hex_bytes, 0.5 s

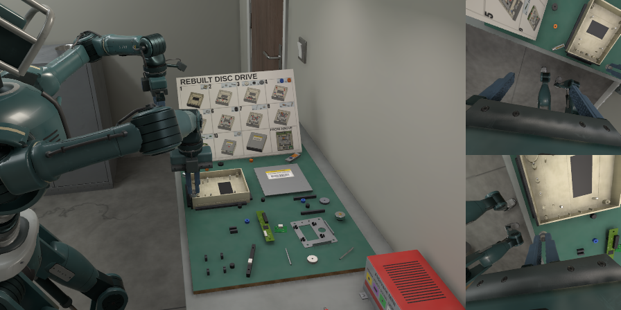R -132 668 1066, -1 100 1, 99 1 15, 10. L -243 525 1289, 0 100 0, 28 0 -96, 110. Base. Camera 762, -2 47 88, 100 3 0

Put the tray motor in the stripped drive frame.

7FE8018057EA807800EE9800800800800800800000C46939AB3
